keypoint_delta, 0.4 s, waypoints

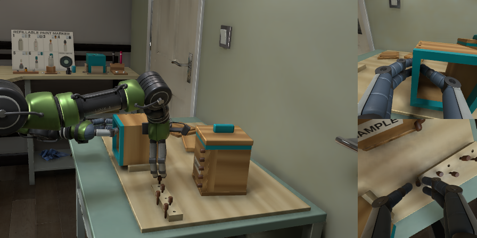R -23 432 964, 8 99 -14, -12 -13 -98, 19, tips 0 -19 146, 12 17 146, -12 17 146. L -166 383 1172, 90 0 43, 43 2 -90, 5, tips 0 11 143, 12 -12 145, -12 -11 145. Base. Camera 1296, 2 28 96, 100 -6 0

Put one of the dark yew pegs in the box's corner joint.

R500514500499498489502501510t500507500i500495500m500495500 L499500502500500501505500491t500483492i500518491m500517492 B500500500
